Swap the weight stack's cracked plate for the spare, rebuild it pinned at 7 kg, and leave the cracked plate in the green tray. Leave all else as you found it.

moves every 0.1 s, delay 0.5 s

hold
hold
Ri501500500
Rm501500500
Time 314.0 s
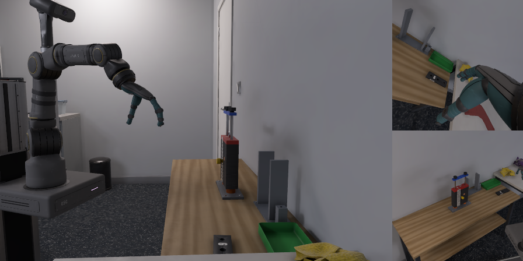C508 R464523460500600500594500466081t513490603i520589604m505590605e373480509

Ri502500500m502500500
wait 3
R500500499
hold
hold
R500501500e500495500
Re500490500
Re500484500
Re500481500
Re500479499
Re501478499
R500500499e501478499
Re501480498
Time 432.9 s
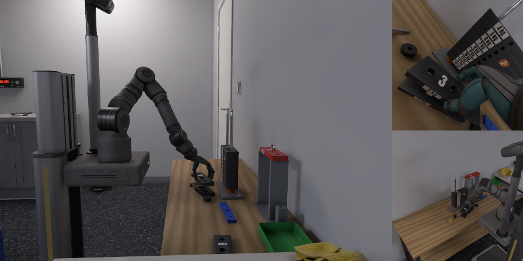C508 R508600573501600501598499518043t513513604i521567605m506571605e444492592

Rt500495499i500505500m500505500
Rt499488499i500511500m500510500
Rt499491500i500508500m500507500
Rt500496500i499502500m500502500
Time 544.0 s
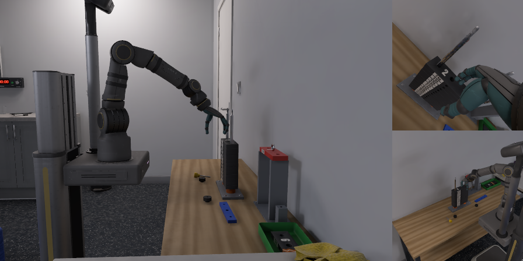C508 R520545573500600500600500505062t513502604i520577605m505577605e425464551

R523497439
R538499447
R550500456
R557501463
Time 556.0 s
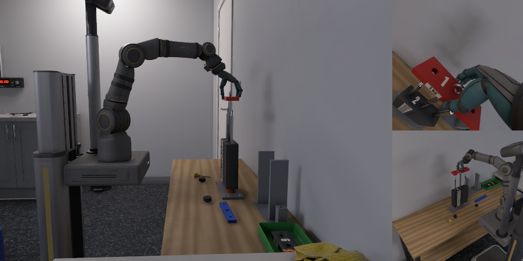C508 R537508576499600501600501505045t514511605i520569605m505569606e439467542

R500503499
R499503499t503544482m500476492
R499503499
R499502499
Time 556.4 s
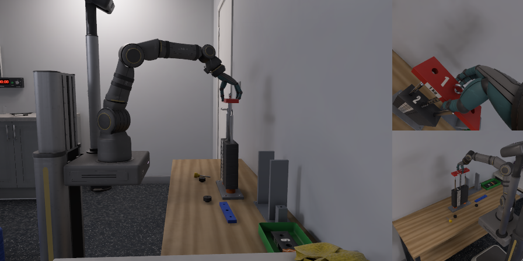C508 R537510576499600501600501505045t514511605i520569605m505569606e439467542

R499502499
R499502499
R499502499
R499502499
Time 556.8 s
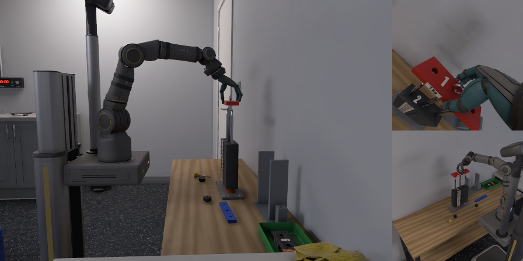C508 R537512576499600501600501505045t514511605i520569605m505569606e439467542

R500502499
R499502499
R499503499
R499503499
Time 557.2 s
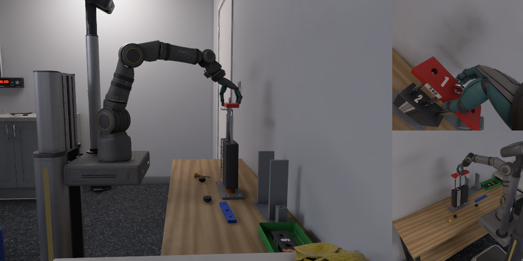C508 R537515576499600501600501505045t513511605i520569605m506569606e439467542

R500502499
R500502499
R499502499
R499503499
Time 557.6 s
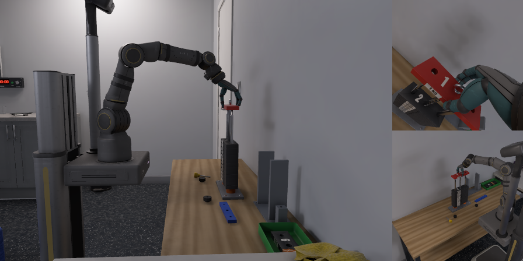C508 R537517576499600501600501505045t513511605i520569605m506569606e439467542

R499502499
R499502499
R499502499
R499503500
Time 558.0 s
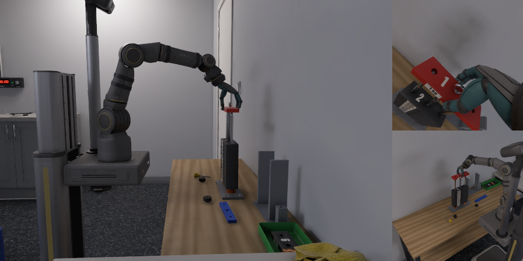C508 R538519576499600501600501505045t513511605i520569605m506569606e439467542

R499503500
R499501500500500500500
R499498499
hold
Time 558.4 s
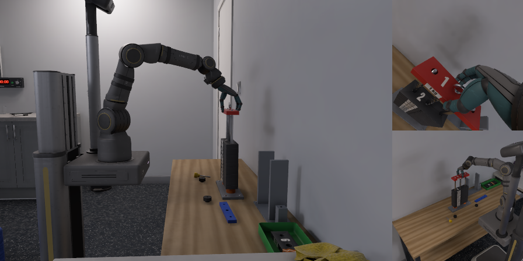C508 R537521576499600501600501505045t513511605i520569605m506569606e439467542

hold
R500501499
R500507499
R500514499
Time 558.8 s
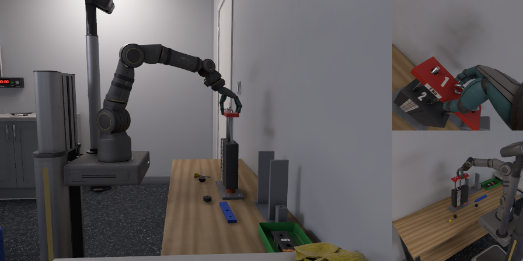C508 R537524576499600501600501505045t513511605i520569605m506569606e439467542

R500518499
R499521499
R499523499
R499523499
R499523499
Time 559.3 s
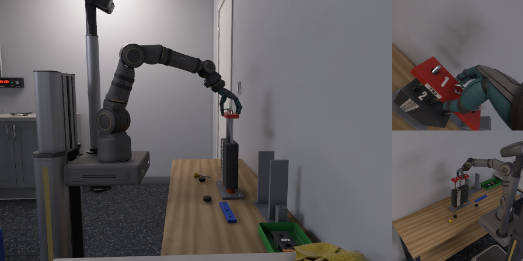C508 R538526576499600501600501505045t513511605i520569605m506569606e440467542

R499523500
R499523500
R500521499
R499522499t502535490i498481497m499481495
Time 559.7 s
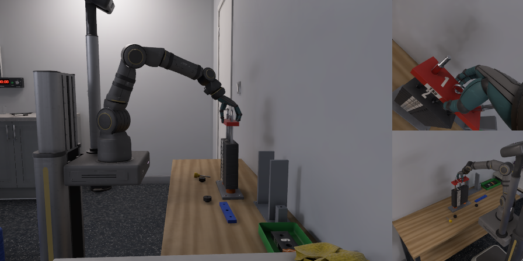C508 R538535576499600501600501505045t513511605i520569605m506569606e442468542

R499518499t500513499i499494500m500493499
R499513499t500499500i500501500m500501500
Rt500499500i500501500
Rt500499500i500502500m500502500
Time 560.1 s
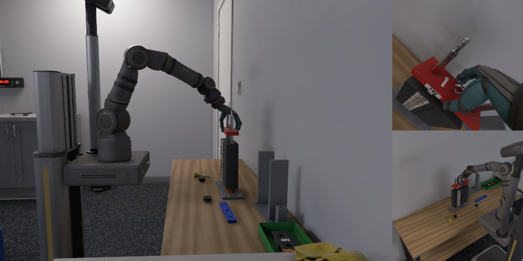C508 R538545576499600501600501505045t513511605i520569605m506569606e445469542

Ri500502500m500502500
Rt500495499i500506500m500505500
Rt500491499i500510500m500510499
Rt500493499i500507499m500507499
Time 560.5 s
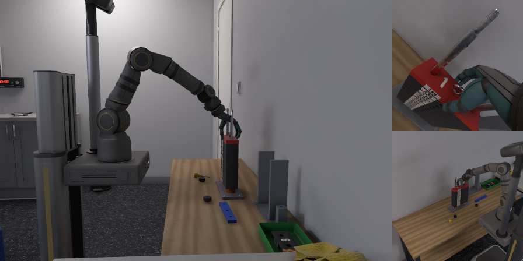C508 R538551576500600501600500505049t513508605i520570606m506570606e447470542

Rt500497500i500502500m500502500
R501500500i500498500m500498500
Rt500501500i500497500m500497500
hold
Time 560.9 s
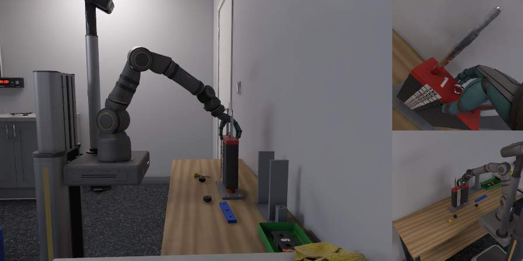C508 R537551576499600501600501505060t513504604i520577606m506576606e447470542

R501500499t500501500
hold
hold
R499489499
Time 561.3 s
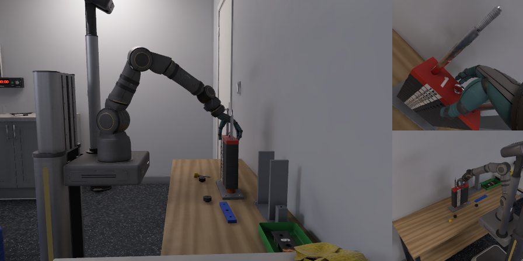C508 R537551576499600501600501505064t512501604i520578605m506578605e448470542

R498478499e490496496
R493468499e482492498
R486466499500500499500e475490501
R471474499
R458486497t500501500i500499500
R452499492
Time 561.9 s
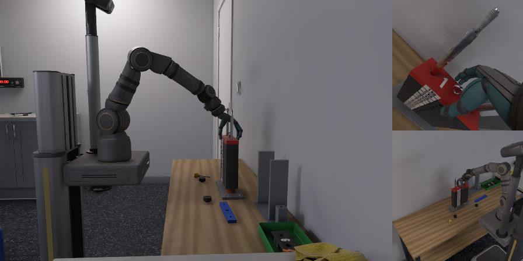C508 R537548576499600501600501505063t513502604i520577605m506577605e446470542

R455509485t500503500i500497500m500497500
R470521474t500508501i500496501
R486531463t500503500i500498500
R499539456t500505500i500498500m500498500
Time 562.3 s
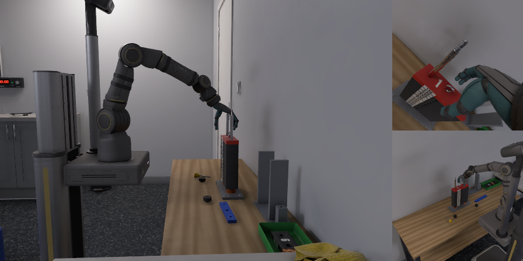C508 R529539576501600501600499505062t513502604i520577605m506577605e434465544

R504543452t501515499i499492500m499492499
R506545451t500502500i500497500m500496500
R506545450t500508499i500495499m500495499
R507545450t499497500i500499500m500498500
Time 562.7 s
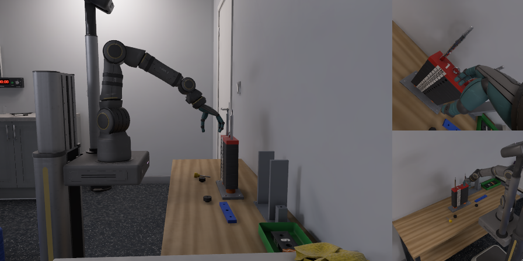C508 R517545568501600501600499505054t513507605i520573606m506574605e421464551

R508545450t500498500i500499500
R510545451
R511545452
R514545453499500499500
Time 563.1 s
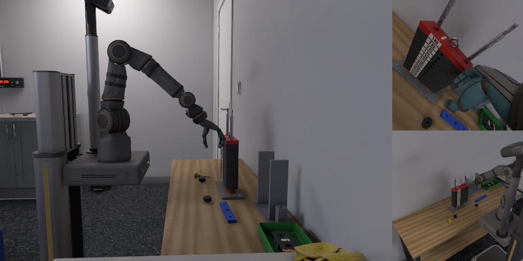C508 R519563549500600501600500505040t513515604i520567605m505568605e431465543

R515545454499500498500
R516544455
R515541457500500498500
R512533465
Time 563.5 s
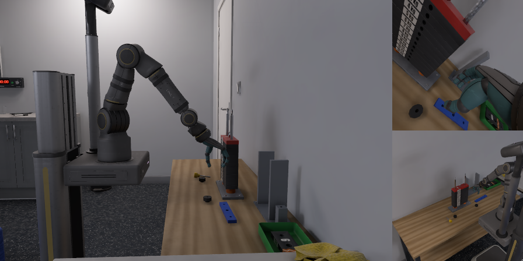C508 R522577534500600501600500505042t513513604i520567605m505567605e444471528

R509525474
R505514485
hold
hold
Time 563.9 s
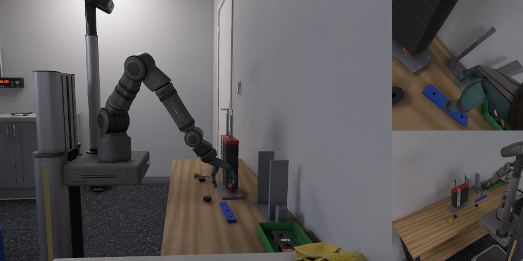C508 R527592518501600500600499505042t513512604i520567605m505567605e453483513

R501499500
hold
R501501500
R500507500500499500500
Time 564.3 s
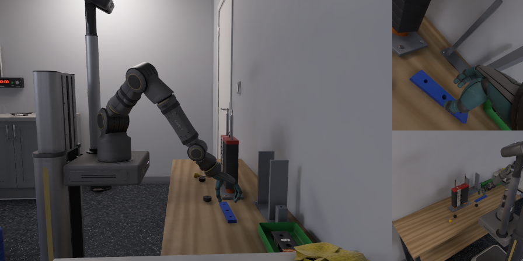C508 R529599512502600501600498505042t513512604i520567605m505567605e455490507

R500515500500497499500
R500520500
R500522500500498500500t500502500i500497500m500498500
R500520500t500508500i500492500m500492500
R500516500t500512500i500488500m500489500
R500510500t500511500i500488500m500489500
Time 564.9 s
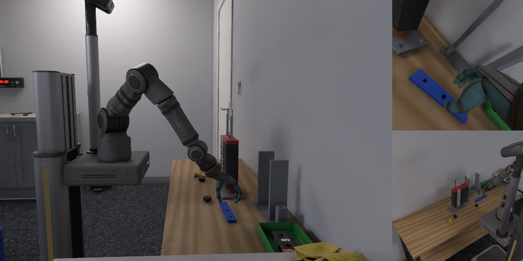C508 R529600511503600500600497506042t513512604i520567605m505567605e456492506

Rt500501500i500496500m500497500
Rt501509498i499498499m500499499
Rt502520494i499493497m500494497
Rt502526491i498489496m499491496
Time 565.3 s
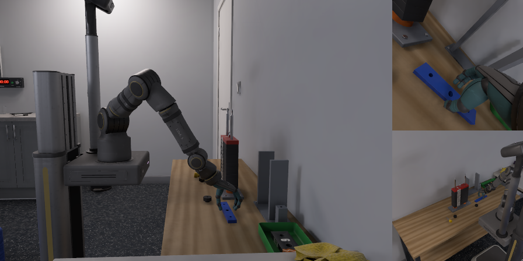C508 R529607511503600500600497508033t513517604i520562605m505562605e459497504

Rm499490496
Rt502526491i498486496m499488496
hold
hold
hold
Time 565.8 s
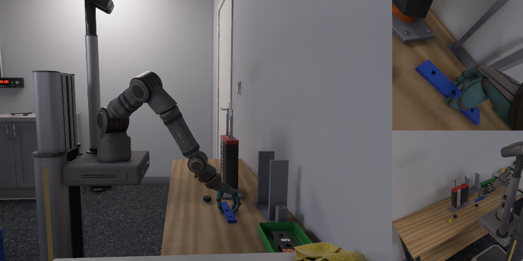C508 R529609512503600500600497509024t513521604i519558605m505558605e459498504

R501492500
R500481500
R499464504
R497451509
R494443519
R491441527
R489441533
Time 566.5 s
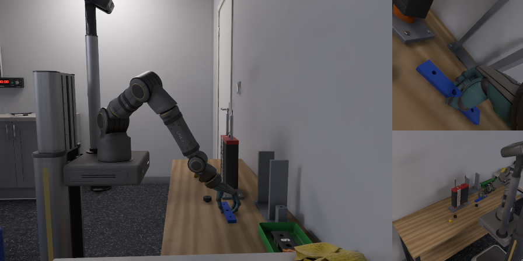C508 R529607512502600500600498508024t513520604i519557605m505557605e458496504

R488442534
R488443534500501501500
R488443534
R489444534
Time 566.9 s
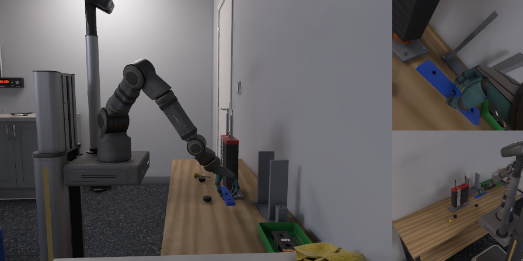C508 R527586518503600500600497508024t513520604i519557605m505557605e450483511

R490445532
R492453528
R493463523
R495469520501501501500e481496512
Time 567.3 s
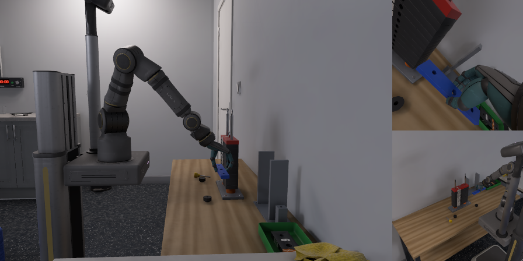C508 R524569529503600500600497508024t513520604i519557605m505557605e438470523

R496469519e482499498
R496460524e479501490
R495451529500501500500e478502483
R494443533e482504479
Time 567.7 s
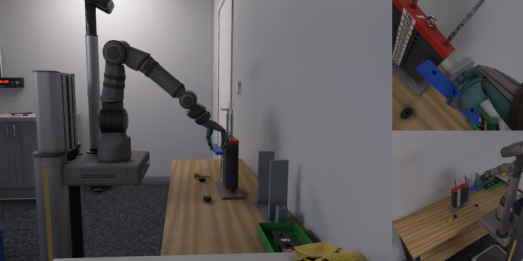C508 R520552539502600500600498507024t513520604i519557605m505557605e427465535

R494442534e489505478
R497442535500501500500e499505481
R502446536e510503490
R515457536500501501500e521497512
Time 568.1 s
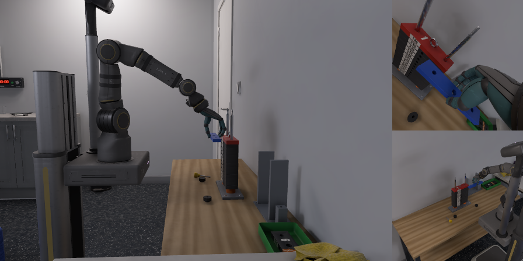C508 R518540547501600500600499506024t513520604i519557605m505557605e420465534

R529471536e527493540
R541485534
R547492531e528501591
R543496525
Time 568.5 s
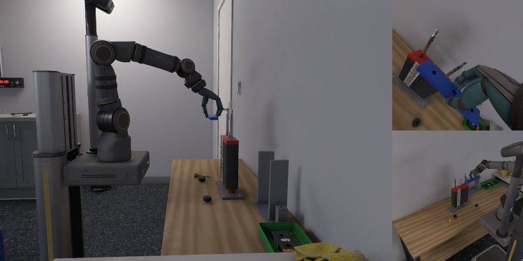C508 R517520560501600500600499505024t513520604i519557605m505557605e418466527

R535499517
R521501508
R510501502
hold
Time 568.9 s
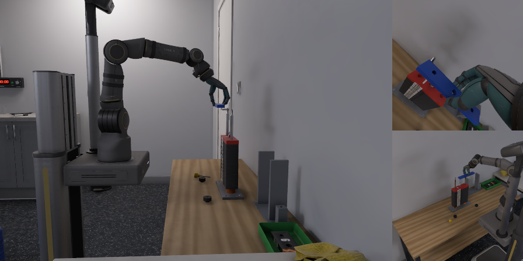C508 R529513572499600500600501504024t513520604i519557605m505557605e427464547

hold
hold
R500499498501500499500
R499501498501500498500
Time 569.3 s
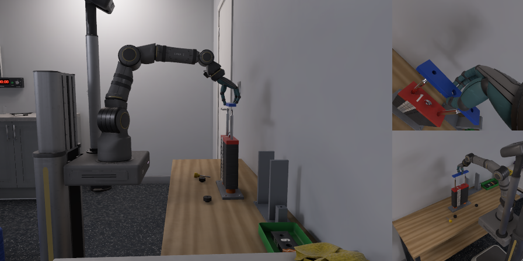C508 R538514577500600499600500504024t513520604i519557605m505557605e434468562

R499503497501500497500
R499504497501500497500
R499504498
R500504498
R500505499t501526490i499487496m500488495
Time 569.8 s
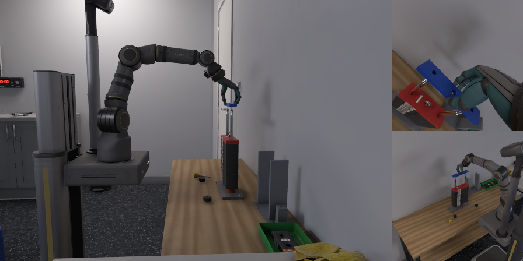C508 R538514577501600500600499504024t513520604i519557605m505557605e434467562

R500505499
R500505499
R500498499
hold
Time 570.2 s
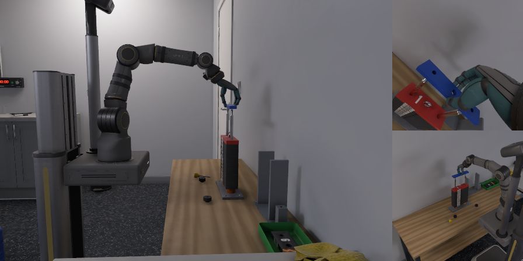C508 R538516576504600501600496504024t513520604i519557605m505557605e432467560

hold
hold
hold
hold
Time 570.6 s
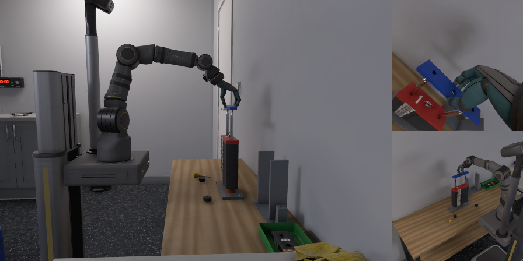C508 R538517576504600501600496504024t512521604i520557605m505558605e432467561

R500495499
R500491499
R500491499
hold
Rt503526491m500487495
hold
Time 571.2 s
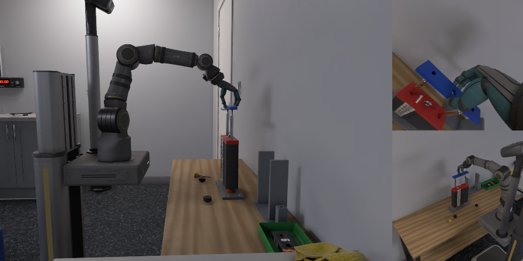C508 R538516576504600501600496504024t512521604i520557605m505558605e432467561

hold
R500499499
R499501500501501500500
R499503500502502500500
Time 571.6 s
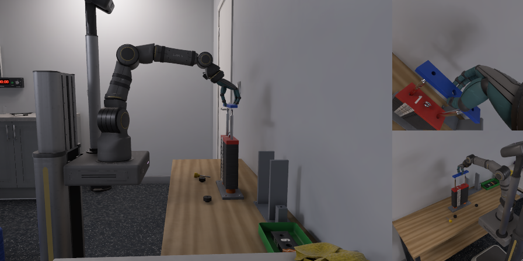C508 R538515576504600501600496504024t511521604i520557605m505558605e432467560

R499504500
R500504499
R500504499
R500505499t504526491
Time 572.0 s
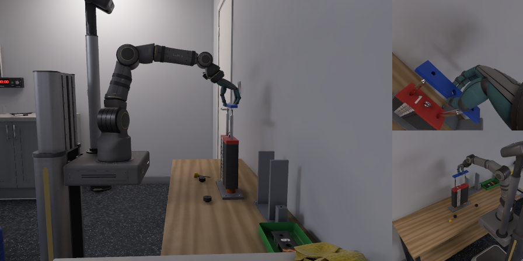C508 R538515576504600501600496504024t511521604i520557605m505558605e432467560

R500505499
R500505499
R500505499
R500498499
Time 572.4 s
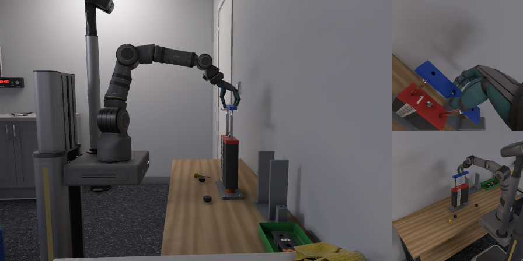C508 R537517576504600503600496503024t511521604i520557605m505558605e432467560

hold
hold
hold
hold
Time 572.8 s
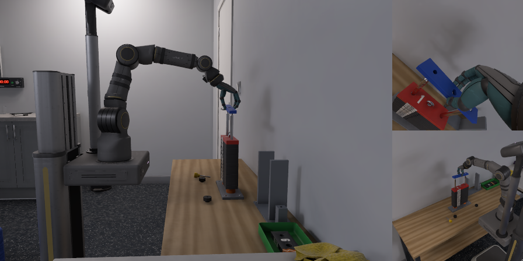C508 R537518576504600503600496503024t512521604i520557605m506558605e432467561

hold
R500495499
R500491499
R500488499
R500488499
hold
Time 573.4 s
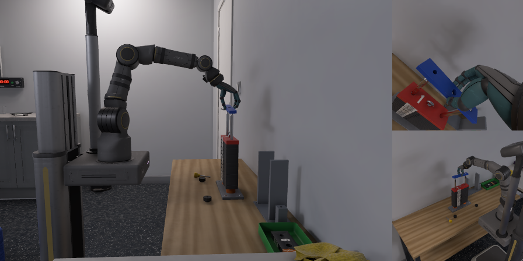C508 R537518576504600503600496503024t512521604i520557605m506558605e432467561

R500495499
hold
hold
R500499500499500500500
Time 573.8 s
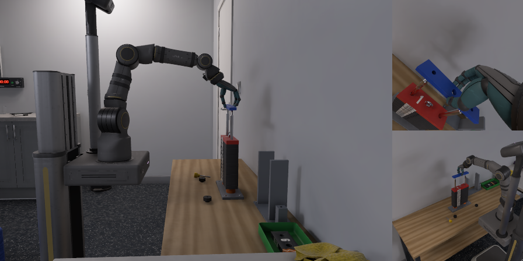C508 R537515576504600502600496503024t512521604i520557605m506558605e432467560

R501501500499499499500
R501503500498499499500
R501504499
R500504499
